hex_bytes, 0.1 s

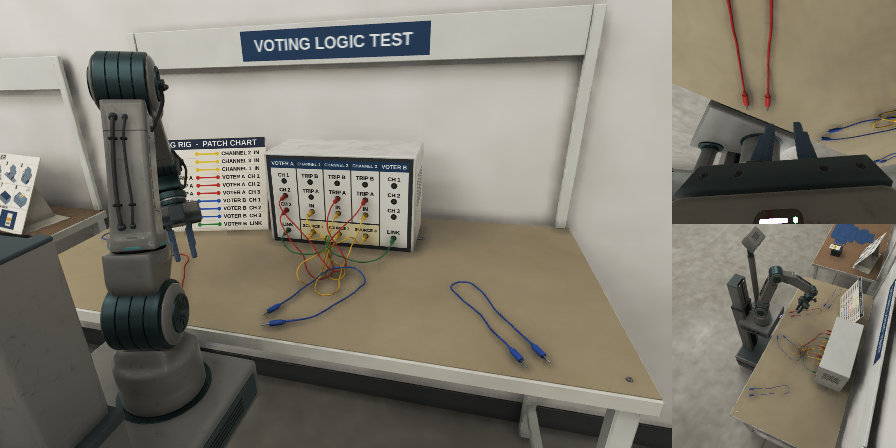R -376 439 894, 23 86 -45, 88 0 47, 27. Base. Camera 544, -2 39 92, 100 4 0

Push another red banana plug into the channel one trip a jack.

7FB7B18658507FC886C23800800800
